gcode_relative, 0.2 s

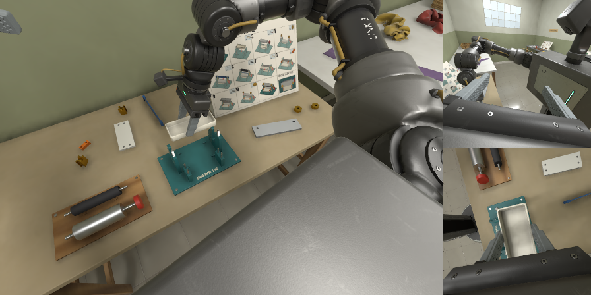R 482 -189 965, 6 34 -94, 99 -16 0, 57. L 376 41 1293, -54 -82 -18, -81 56 -15, 110. Base. Camera 109 -43 1391, 47 -34 -81, -59 -80 0

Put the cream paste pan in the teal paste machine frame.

T1 G91 G1 X-6.7 Y4.1 Z-9.3 A0.0 B0.0 C2.3 S47.4
